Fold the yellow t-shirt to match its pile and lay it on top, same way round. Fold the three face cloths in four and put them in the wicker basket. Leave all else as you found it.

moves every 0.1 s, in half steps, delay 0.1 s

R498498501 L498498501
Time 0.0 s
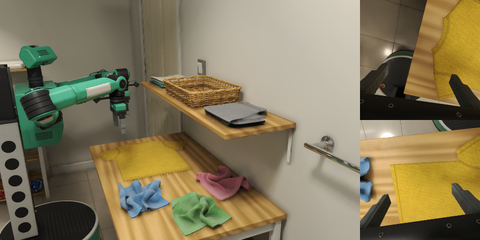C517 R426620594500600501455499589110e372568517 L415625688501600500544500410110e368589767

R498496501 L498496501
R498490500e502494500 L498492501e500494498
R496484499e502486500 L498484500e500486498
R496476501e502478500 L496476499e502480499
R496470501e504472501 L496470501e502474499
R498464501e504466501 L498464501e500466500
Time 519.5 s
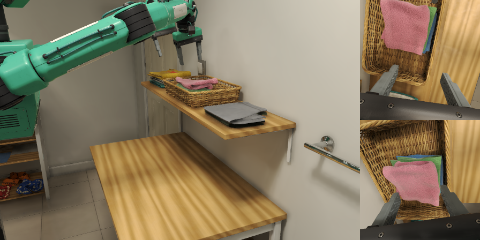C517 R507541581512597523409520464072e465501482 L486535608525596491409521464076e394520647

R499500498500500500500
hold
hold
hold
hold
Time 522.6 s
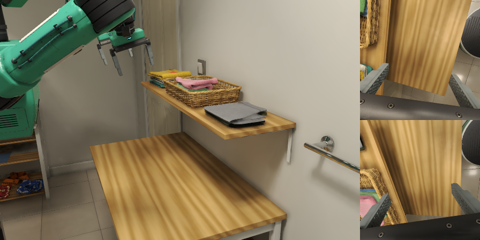C517 R459542531519596519410524464109e459491427 L429541606527596499410525465109e356525668

hold
L495498497
R494498499
R496498499
hold
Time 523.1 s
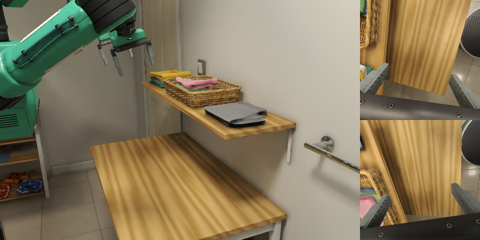C517 R459542531518597519410524464109e459491428 L430541606526596499410524465109e356525668

hold
hold
hold
hold
hold
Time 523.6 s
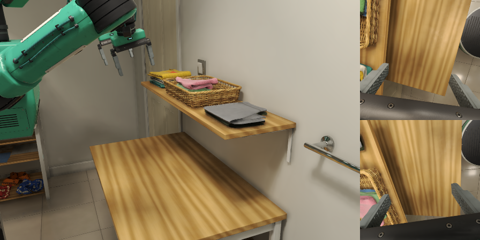C517 R459542531518597519410524464109e459491428 L430542606526596499410524465109e356525668

hold
hold
hold
hold
hold
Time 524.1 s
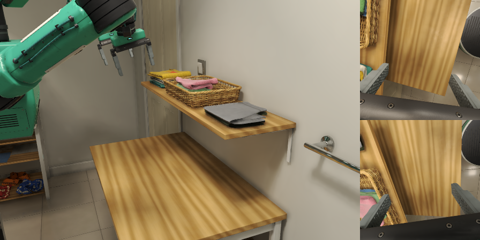C517 R459542531518597519410524464109e459491428 L430542606526596499410524465109e356525668

done
